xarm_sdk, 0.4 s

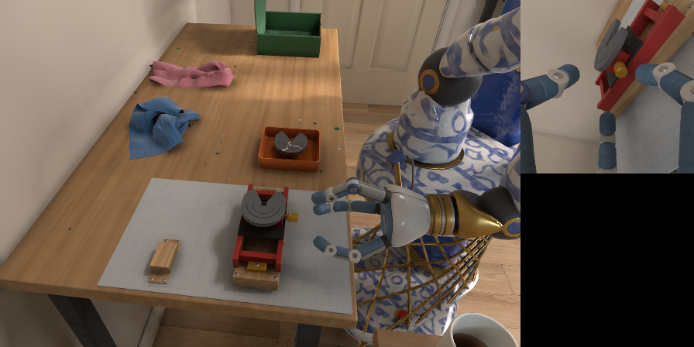R 434 118 76, 81 -57 -15, -12 9 -99, 59, tips 0 -38 147, 33 19 147, -32 19 147. Base. Camera 703 414 504, -36 -66 -66, -88 48 0
arm.set_servo_cartesian([434.3, 117.7, 76.1, -98.3, 0.2, -125.2])
arm.set_gripper_position(354)
arm.move_thumb(0.0, -37.6, 146.8)
arm.move_index(32.9, 18.9, 147.1)
arm.move_middle(-32.0, 18.9, 147.0)
base.move(0.0, 0.0, 0.0)

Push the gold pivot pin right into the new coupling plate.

arm.set_servo_cartesian([427.8, 143.0, 102.0, -109.4, 0.2, -126.1])
arm.set_gripper_position(488)
arm.move_thumb(0.0, -49.0, 146.7)
arm.move_index(42.4, 24.9, 147.0)
arm.move_middle(-41.9, 24.4, 146.9)
